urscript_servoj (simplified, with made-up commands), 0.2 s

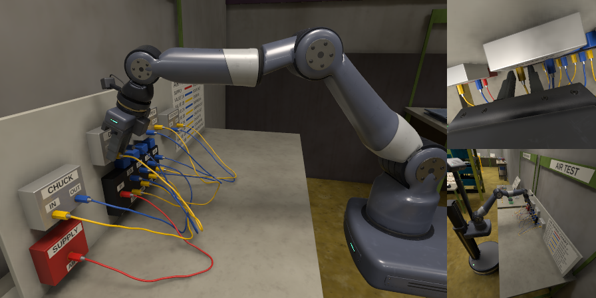R joints -15 53 35 -8 66 16, 752 159 221, 45 -1 -89, 1 -100 1, 27. Torso joints 505. Base. Camera 374 671 458, 21 -91 -37, -97 -22 0
servoj([-0.2638, 0.9319, 0.6096, -0.1339, 1.1510, 0.2826])
rq_move(193)
set_torso([0.505])
set_base([0.000, 0.000, 0.0000])

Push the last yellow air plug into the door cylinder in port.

servoj([-0.2626, 0.8894, 0.6416, -0.1322, 1.1572, 0.2806])
